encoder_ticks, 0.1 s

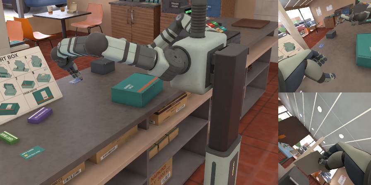R joints 108 35 28 91 -44 50 -75, 701 -220 1128, 86 5 -51, 51 3 86, 0, tips 12 33 103, 17 41 105, 3 43 105, -11 40 101. L joints 130 52 37 85 19 -45 -53, 543 243 1121, -26 -43 -87, -84 53 -1, 44, tips 13 -11 104, 17 -68 105, 3 -68 105, -10 -68 102. Torso joints 817. Base. Camera -539 1276 1654, 53 -75 -39, -82 -57 -2
3281,2451,2372,3081,1550,2620,1189,0,12,33,103,17,41,105,3,43,105,-11,40,101,3525,2634,2464,3020,2259,1540,1441,44,13,-11,104,17,-68,105,3,-68,105,-10,-68,102,817,0,0,2048

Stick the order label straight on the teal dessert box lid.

3292,2416,2354,3126,1494,2609,1156,0,13,39,101,17,37,103,3,42,104,-10,40,101,3524,2633,2464,3018,2259,1539,1441,45,12,-10,105,17,-68,105,3,-67,105,-10,-68,102,817,0,0,2048
